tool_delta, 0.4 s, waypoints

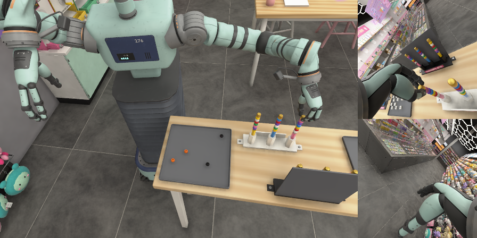R -323 341 348, 0 100 0, -3 0 -100, 81, tips 13 -10 103, 18 89 104, 3 90 105. L 354 602 461, 0 100 0, -36 0 93, 8, tips 13 -28 104, 20 -48 106, 5 -49 105. Base. Camera 1592, -7 78 62, 100 9 0

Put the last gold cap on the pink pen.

R500500500500500500500 L498500500500500550492t501488497i499508498m499507497 B500500500
